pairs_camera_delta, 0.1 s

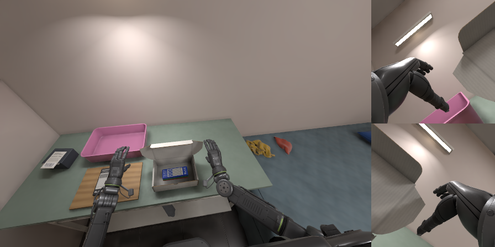R 111 141 663, -21 -25 95, -11 -96 -27, 81, tips 13 -11 103, 17 89 104, 3 89 105, -11 90 103, -24 88 86. L -291 170 627, 2 -28 96, -2 96 28, 81, tips 12 10 103, 18 -89 104, 3 -90 105, -10 -90 102, -24 -88 86. Base. Head -9 43. Camera 757, 0 -73 -68

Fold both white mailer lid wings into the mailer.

R: position x=+15 y=-40 z=+40 rotation rx=+1.9 ry=-0.7 rz=+0.0 grip=-1 thumb thumb_x=+0 thumb_y=+0 thumb_z=+0 index index_x=+0 index_y=+0 index_z=+0 middle middle_x=+0 middle_y=+0 middle_z=+0 ring ring_x=+0 ring_y=+0 ring_z=+0 little little_x=+0 little_y=+0 little_z=+0 | L: position x=+12 y=-34 z=+37 rotation rx=+1.9 ry=-2.6 rz=-2.4 thumb thumb_x=+0 thumb_y=+0 thumb_z=+0 index index_x=+0 index_y=+0 index_z=+0 middle middle_x=+0 middle_y=+0 middle_z=+0 ring ring_x=+0 ring_y=+0 ring_z=+0 little little_x=+0 little_y=+1 little_z=+0 | base forward=+0 left=+0 turn_left=+0.0
